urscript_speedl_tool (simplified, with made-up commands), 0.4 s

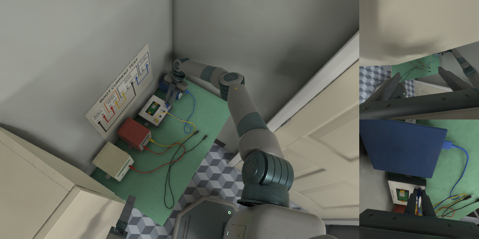R -30 1246 619, -28 87 -40, 85 2 -53, 15. L -153 831 8, 8 76 64, 37 -62 69, 128. Base. Camera 1311, 2 92 38, 100 -3 0

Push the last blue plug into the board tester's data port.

right: speedl(in_tool([0.015, 0.004, 0.032, 0.00, 0.02, 0.00]), a=5)
right: rq_move(255)
left: speedl(in_tool([-0.002, -0.001, -0.002, 0.00, 0.00, 0.00]), a=5)
left: rq_move(0)
set_base([0.000, 0.000, 0.000])
